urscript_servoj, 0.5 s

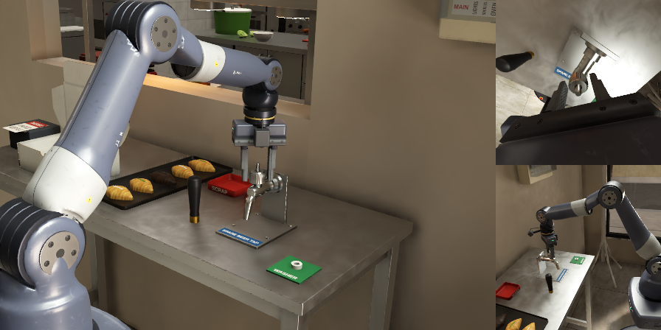R joints 11 42 61 0 76 133, 594 -102 137, 0 1 -100, 59 -81 0, 45. Torso joints 483. Base. Camera -499 -627 576, 85 42 -33, 46 -89 3
servoj([0.1921, 0.7379, 1.0681, 0.0068, 1.3350, 2.3230])
rq_move(150)
set_torso([0.483])
set_base([0.000, 0.000, 0.0000])

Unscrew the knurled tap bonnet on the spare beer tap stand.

servoj([0.1943, 0.7352, 1.0703, 0.0120, 1.3328, 2.9297])
rq_move(255)
set_base([0.000, 0.000, -0.0001])
